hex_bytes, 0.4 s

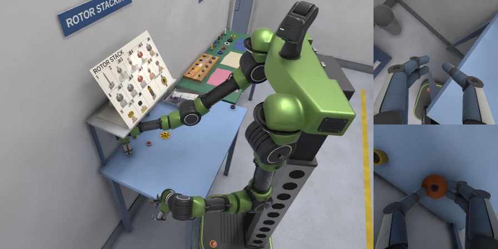R -323 1129 940, 0 100 0, 41 0 -91, 36, tips 0 -26 144, 12 28 146, -12 26 146. L -110 1046 518, -47 88 4, -13 -12 98, 24, tips 0 21 146, 12 -20 147, -12 -20 146. Base. Camera 1153, 2 70 71, 100 -2 0

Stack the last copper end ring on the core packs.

8198067C5800800800D43800819801800800800800800800800800800800800800CF1800800800800800800800800800800800800
